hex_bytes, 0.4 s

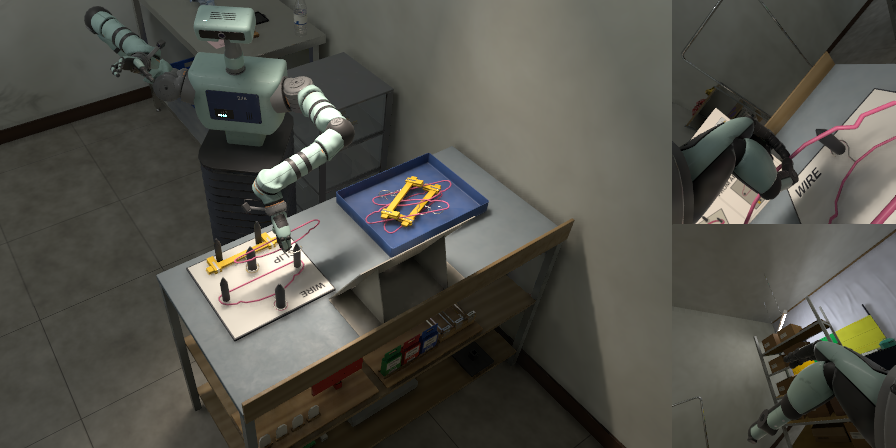R -554 938 1567, 48 6 -88, -74 -51 -44, 81, tips 13 -10 103, 18 89 104, 3 90 105. L -132 1350 1284, 5 100 -5, -50 7 86, 0, tips 15 -32 91, 16 -43 92, 6 -38 53. Base. Camera 2349, 1 69 72, 100 -2 0

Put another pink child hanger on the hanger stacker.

7FF8027FA800800800000800800800800800800800800800AC4789814806804809FFF800800800800800800800800800800800800
